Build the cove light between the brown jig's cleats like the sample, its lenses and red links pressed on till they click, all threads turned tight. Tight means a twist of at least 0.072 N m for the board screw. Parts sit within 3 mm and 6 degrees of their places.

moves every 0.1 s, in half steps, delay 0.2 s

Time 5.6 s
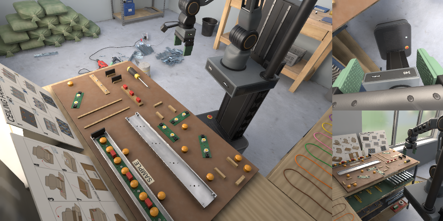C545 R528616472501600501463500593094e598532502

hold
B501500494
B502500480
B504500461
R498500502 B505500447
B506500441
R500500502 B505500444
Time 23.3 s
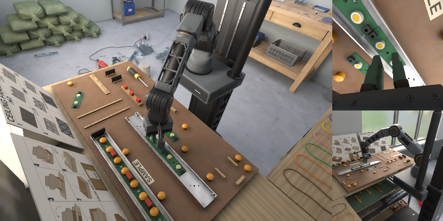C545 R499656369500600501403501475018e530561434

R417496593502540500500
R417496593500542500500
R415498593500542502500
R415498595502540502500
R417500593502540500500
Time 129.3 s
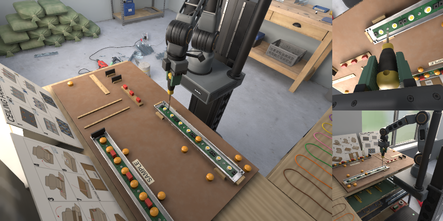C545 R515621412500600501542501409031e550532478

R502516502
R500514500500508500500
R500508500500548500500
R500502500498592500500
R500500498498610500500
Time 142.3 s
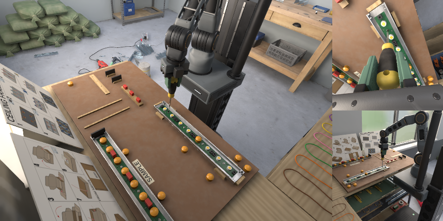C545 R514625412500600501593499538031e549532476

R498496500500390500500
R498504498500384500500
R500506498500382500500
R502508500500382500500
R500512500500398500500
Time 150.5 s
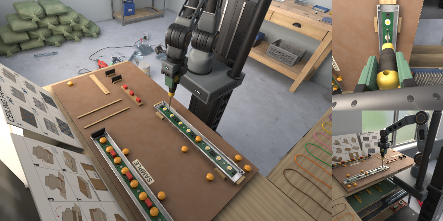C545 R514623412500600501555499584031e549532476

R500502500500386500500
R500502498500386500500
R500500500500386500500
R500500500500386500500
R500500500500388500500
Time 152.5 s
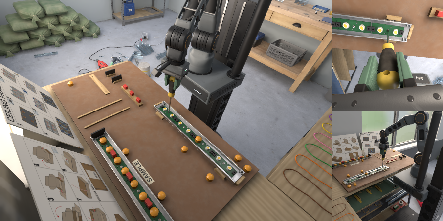C545 R514625411500600501417500555031e549532475

R498508502500598500500
R500508500502562500500
R500508500502524500500
R500508502500506500500
hold
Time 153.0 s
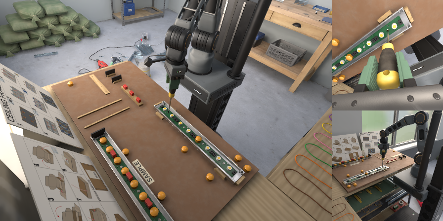C545 R514625411500600501476499597031e549532475

hold
R500508500502544500500
R500508500500588500500
R500508502500604500500
R500508502500598500500
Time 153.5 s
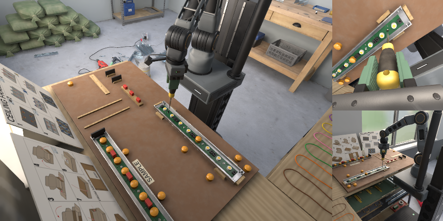C545 R514625412500600501490499600031e549532475

R500508502500562500500
R500508500500524500500
hold
hold
R500508502500544500500
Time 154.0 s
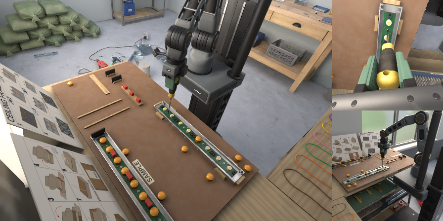C545 R514625412500600501553499585031e549532475

R500508502500588500500
R500508502500604500500
R500508500500600500500
R500508500500562500500
R500508500500524500500
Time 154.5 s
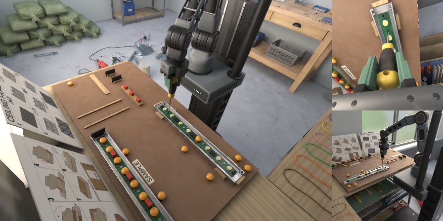C545 R514625412500600501583499556031e549532476

hold
hold
R500508500500494500500
R500504500500484500500
R500496500500474500500
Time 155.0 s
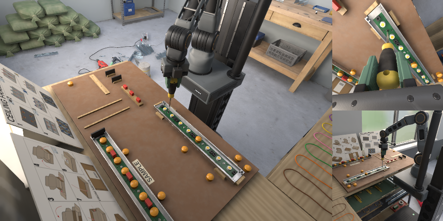C545 R514625412500600501598499522031e549532476

R500488500500462500500
R498488500500432500500
R498496500500404500500
R498500500500390498500
R500502500500388498500
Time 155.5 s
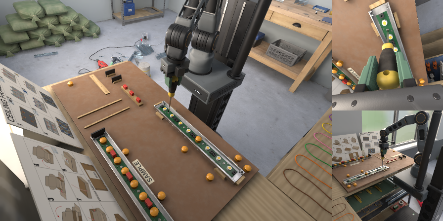C545 R514624412500600501588499547031e549532476

R500502500500388500500
R500500498500386500500
R500500498500386500500
R500502500500388500500
R500502500500386500500
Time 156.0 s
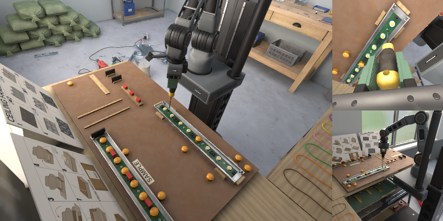C545 R514624412501600501504499600031e549532476

R500500500500386500500
R502500498500388500500
R502502500500388500500
R500508500500388500500
R500512500500402500500
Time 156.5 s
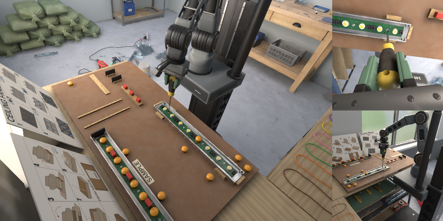C545 R514624411500600501414500551031e549532476

R500510500500482500500
R500510500500566500500
R498510500500606500500
R498510500500606500500
R500510502500566500500
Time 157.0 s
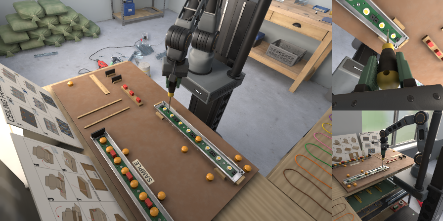C545 R515625411500600501400500506031e549532475

R500508502500526500500
hold
hold
R500510500502544500500
R498510500502588500500
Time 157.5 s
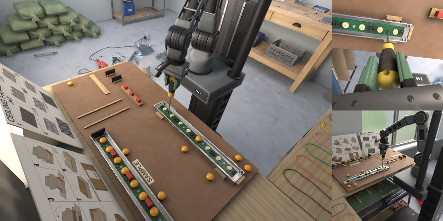C545 R514625411500600501415500553031e549532475

R498510502500604500500
R500510502500600500500
R500510502500562500500
R500508500500522500500
R500508500500506500500
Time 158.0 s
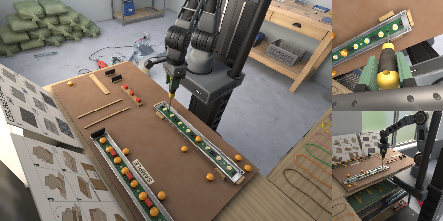C545 R514625412500600501469499595031e549532475

hold
hold
R500510502500544500500
R500510502500588500500
R500510502500604500500
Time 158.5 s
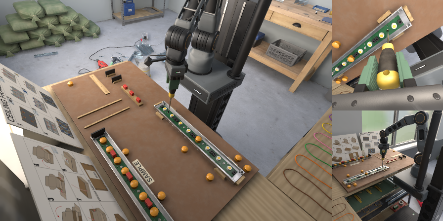C545 R514625412500600501478499598031e549532475

R500510502500598500500
R500510502500564500500
hold
hold
hold
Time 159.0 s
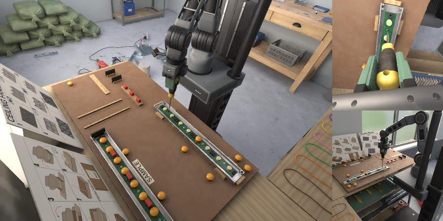C545 R514625412500600501550499587031e549532476

R500508500500546500500
R500508500500588500500
R500508500500604500500
R500508500500598500500
R500508500500562500500
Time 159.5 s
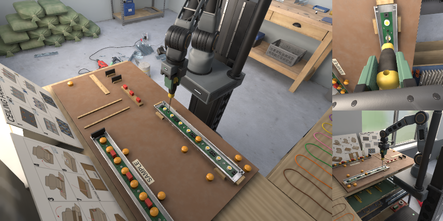C545 R514625412500600501571499570031e549532476

R500508500500524500500
hold
hold
R500508500500492500500
R500506500500484500500
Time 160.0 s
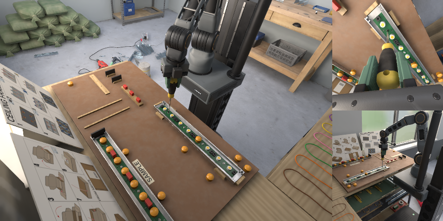C545 R514625412501600501598499522031e549532475

R500496500500476500500
R500488500500462500500
R500488500500432500500
R498496500500404500500
R498500500500390500500
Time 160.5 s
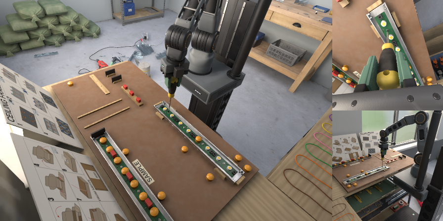C545 R514624412500600501591499541031e549532476

R498502500500386500500
R500500500500386500500
R500500498500388500500
R500502498500388500500
R500502498500386500500
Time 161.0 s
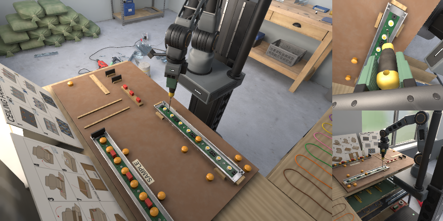C545 R514624412500600501525499597031e549532476

R500502500500386500500
R500500500500388500500
R502500500500388500500
R502502498500386500500
R500508500500386500500
